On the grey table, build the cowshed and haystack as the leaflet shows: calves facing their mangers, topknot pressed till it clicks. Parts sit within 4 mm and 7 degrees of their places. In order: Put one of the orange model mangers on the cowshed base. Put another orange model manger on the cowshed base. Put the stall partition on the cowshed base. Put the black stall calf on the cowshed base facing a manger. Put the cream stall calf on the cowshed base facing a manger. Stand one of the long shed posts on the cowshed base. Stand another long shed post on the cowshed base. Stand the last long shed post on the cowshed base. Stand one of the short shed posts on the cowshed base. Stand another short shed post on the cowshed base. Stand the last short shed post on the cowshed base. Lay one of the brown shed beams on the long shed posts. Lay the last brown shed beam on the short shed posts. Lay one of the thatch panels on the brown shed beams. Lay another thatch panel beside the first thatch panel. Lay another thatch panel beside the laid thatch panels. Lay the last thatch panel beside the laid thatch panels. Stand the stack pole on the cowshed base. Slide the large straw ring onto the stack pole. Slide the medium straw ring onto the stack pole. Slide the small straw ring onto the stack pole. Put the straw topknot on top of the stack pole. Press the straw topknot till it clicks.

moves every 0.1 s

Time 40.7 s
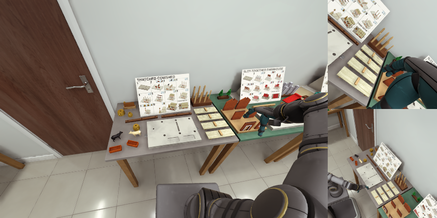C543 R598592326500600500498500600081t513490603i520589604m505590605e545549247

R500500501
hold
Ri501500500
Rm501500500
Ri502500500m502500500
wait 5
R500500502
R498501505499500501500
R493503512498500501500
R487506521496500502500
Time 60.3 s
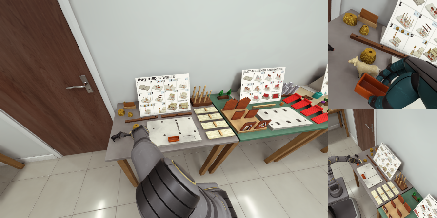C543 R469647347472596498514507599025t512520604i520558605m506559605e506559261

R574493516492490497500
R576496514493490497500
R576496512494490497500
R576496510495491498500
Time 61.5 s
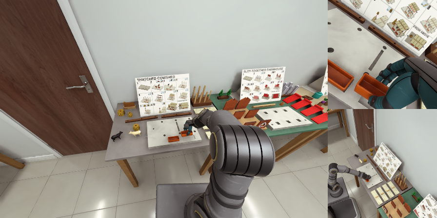C543 R542645354483596478490521597025t513520604i520558605m505558605e539550276

R526517499e495506517
R509514500
R502509500
hold
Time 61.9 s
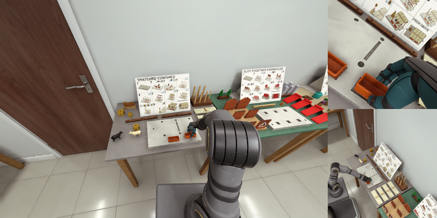C543 R546649353483596477489521597025t514520604i520558605m505558605e538552280

hold
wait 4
R500499500
hold
Rt501516496m500494498
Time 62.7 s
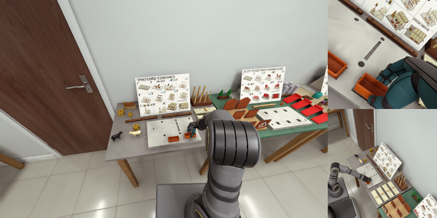C543 R546649353484596477489521597025t514520604i520558605m505558605e538552280

hold
hold
R500504501501498501500
R501508501501497502500
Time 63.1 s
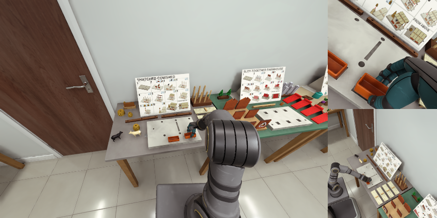C543 R546650353483596478488521597025t513520604i520558605m505558605e538552281

R501511501501497502500
R500510501
R499506501
R497503502
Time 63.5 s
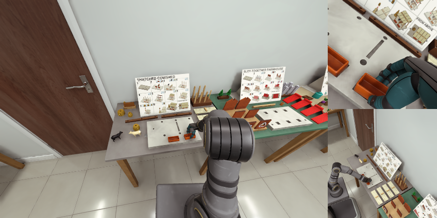C543 R546653354483596478486520597025t513520604i520558605m505558605e538553283

R496501503501499501500
R496501503502499503500
R499503500507499507500
R501505497511499510500
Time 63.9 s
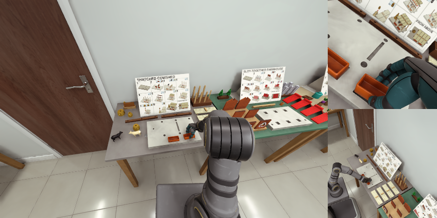C543 R545653354479596482484515598025t513520604i520557605m505558604e538553284

R503506496514499511500
R504506496514500510500
R503504497510500507500
hold
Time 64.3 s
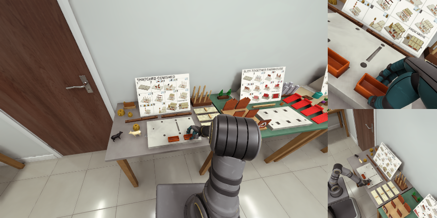C543 R545655353469595495483500599025t513520604i520558605m505558605e542553285

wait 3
R500501500t500512497i499493498m500496499
Rt500504499i500498499m500499499
Rt500499500i500501500m500501500
R500500500t500499500i500501500m500501500
R500499500t500498500i500502500m500502500
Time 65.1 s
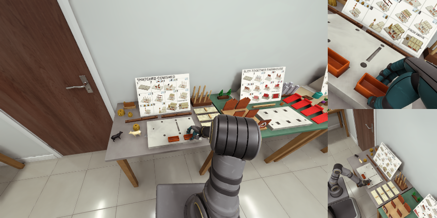C543 R545655353468595495483499599028t513519604i520559605m505559605e542553285

R500496500t500498500i500502500m500502500
R501489500t500494500i500506500m500506500
R501481501t500494500i500506500
R501475501
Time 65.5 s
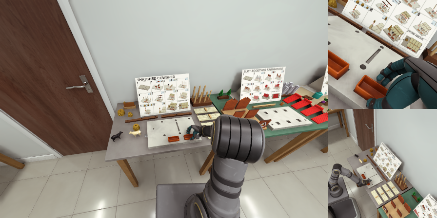C543 R545652353468595495483499599037t513514604i520564605m505564605e543552283

R501473501m500502500
R501479500
hold
hold
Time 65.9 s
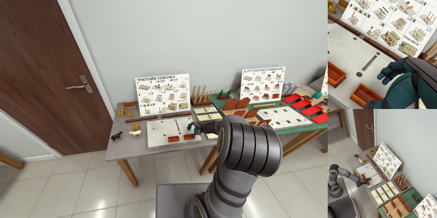C543 R546645353468595495483499599042t513512604i520566605m505566605e544550277

hold
hold
hold
B506506504
B515517512
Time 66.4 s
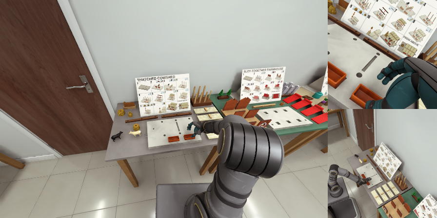C543 R545645353468595495483499598042t513512604i520566605m505566605e543550277

B525530520
B532539525
B536543528
B537543529
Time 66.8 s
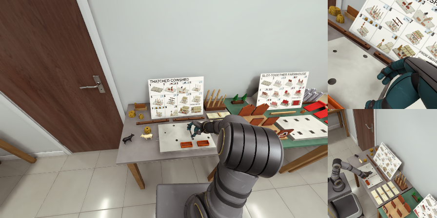C543 R538646356468595495481499598042t513512604i520566605m505566605e537551280

B534540527
B528533522
B518522515
B508509507
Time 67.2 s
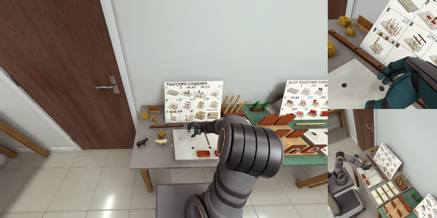C543 R541645354469595495482499598042t513512604i520566605m505566605e540550277

hold
hold
hold
R499500501
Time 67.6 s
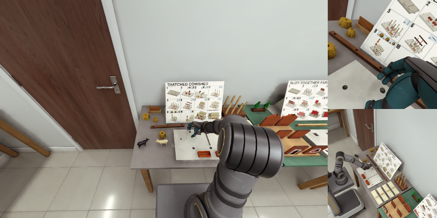C543 R541645353468595495483499598042t513512604i520566605m505566605e540550277

hold
hold
R492499504501501499500t500506500i500495500m500495500
R482497510501502497500m500491500
R463493519499504493500i500495500m500496500
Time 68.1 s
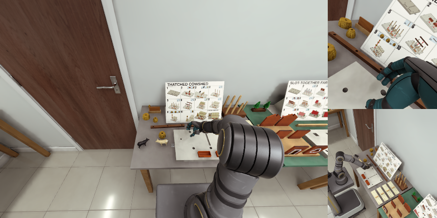C543 R539645355469595496483499599035t513515604i520563605m505562605e539550276

R448490527497506489500t500504500i500495500m500496500
R436487536497507486500t500504500i500495500m500497500
R431485544498508486500t500504500
R431485551500507487500t500502500i500499500m500499500
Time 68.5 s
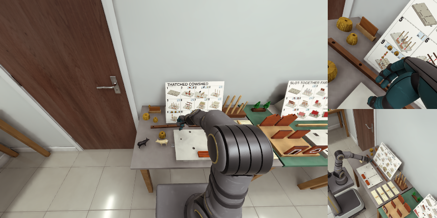C543 R522642365482598494490505599025t513520604i520558605m505558605e533550277

R434486556502507488500t500507498i500496499m500497499e439524527
R440489560503506489500t500501500i500499500m500500501
R444491563505504491500t500505499i500497500m500498500
R449494567506503493500t500498501i500501501m500501501
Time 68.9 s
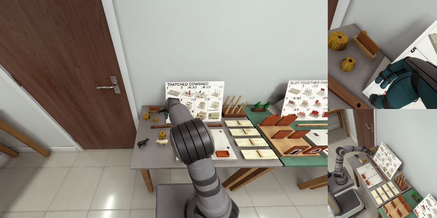C543 R502637383495600496497503600020t513523604i520556605m505556605e514560287

R453496570508502494500i500501500
R456499570510501496500
R460501567512500497500
R469504555512499500500
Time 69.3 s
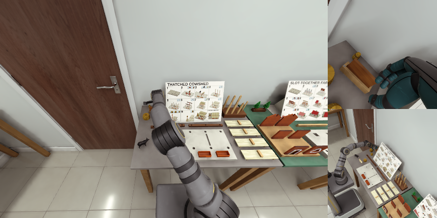C543 R486636406501600506498494600022t513522605i520557605m505557605e503578301

R480505541512498502500
R491504525
hold
R501501505502500501500
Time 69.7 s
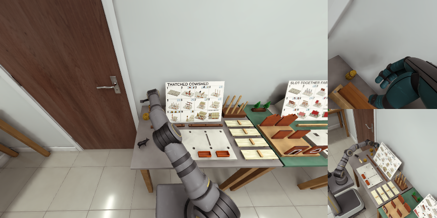C543 R480637417500599516496484599022t513522605i520557605m505557605e503588308

hold
hold
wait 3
R502499500
hold
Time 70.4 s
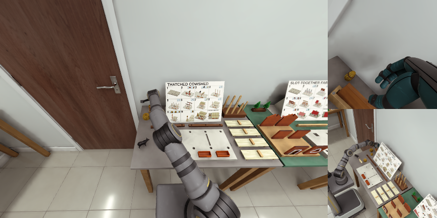C543 R480638417500599517497483598022t513522605i520557605m505557605e503588308

R502499500
R502499500
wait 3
R501508500
R502517500
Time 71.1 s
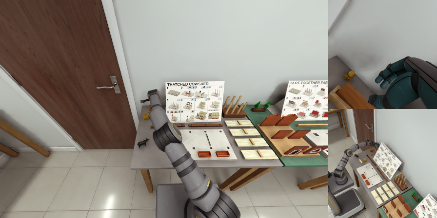C543 R481638417499598517497483598022t513522605i520557605m505557605e504588308

R502530499500501500500
R502538499t500502500i500498500m500497500
R501538500t500504499i500499500m500498499
R501532500t500508498i499497499m500496498
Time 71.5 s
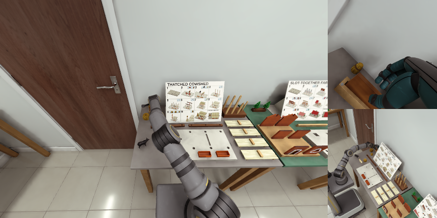C543 R481649417500599517497483598019t513523604i520556605m505555605e502592308

R501520500t500504500i500496500m500496500
hold
Rt500501501m500497501
Rt500503500i500496500m500495500
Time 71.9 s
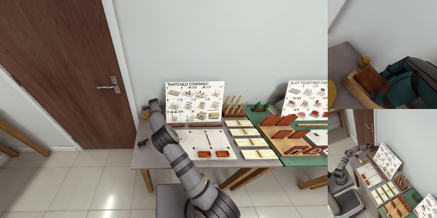C543 R481654417500598517498483598012t513528604i520552605m505551605e502594309

Rt500504500i500495500m500495500
Rt500504500m500495500
Rt499500500i500495500m500500499
Rt500501499i500499499m500499499
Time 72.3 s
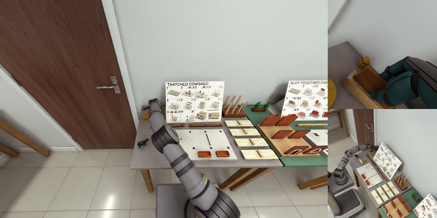C543 R481654417500598517498483598006t513530605i520548606m505548606e502594309

Rt501508498i499497499m500496498
Rt502514495i498495498m500493497
Rt502517494i498493498m499492497
Ri499493497
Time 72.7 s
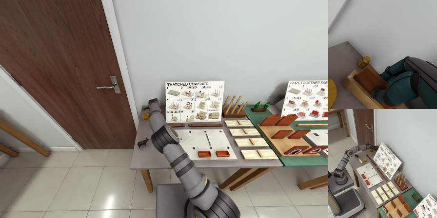C543 R481654417500599517498483598003t513531604i519547605m506547605e502594309

Ri499492497m499492496
hold
hold
R501490500
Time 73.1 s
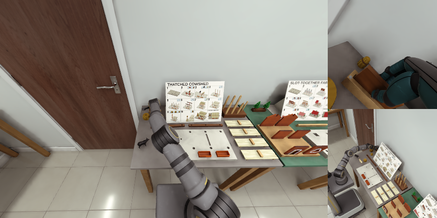C543 R481654417500599517498483598003t513531604i520547605m505547605e502594309

R501480498500501500500
R500466488499505500500
R499458474497510499500
R499462454494515499500e475469458
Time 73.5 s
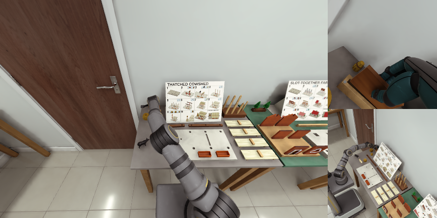C543 R481646414501599516502484599003t513531604i520547605m505547605e500589305

R500472437493520498500
R504484426493523497500
R510491422493526496500
R524496425493529494500
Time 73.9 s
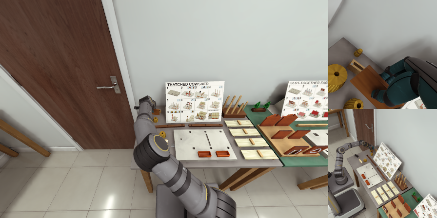C543 R481639392506599508524491597003t513531604i520547605m505547605e490580287

R538498432492532493500
R553498443493534491500
R564498454494534490500
R573499465495533489500
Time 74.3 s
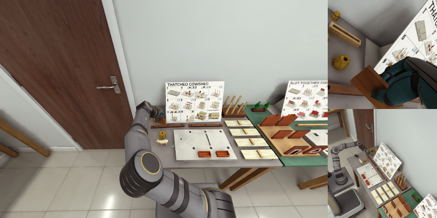C543 R496638372515599497556494583003t513531604i520547605m505547605e486578274

R578499472497532488500e492513500
R581500476498531487500
R582499477500530486500
R583500477501529485500
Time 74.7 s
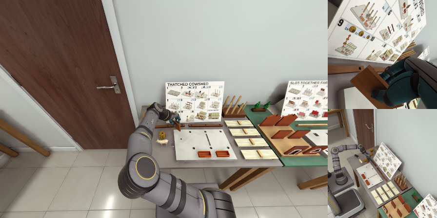C543 R522638363525596488580487559003t513531604i520547605m505547605e484582275

R583500478503527485500
R582500477505526485500
R582501477506524485500
R580504477507523485500
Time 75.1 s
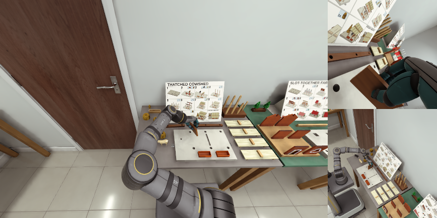C543 R549638356536592483590471532003t513531604i520547605m505547605e482588280

R574508479508520485500
R553515485506514489500
R530519491
R512516497501503497500
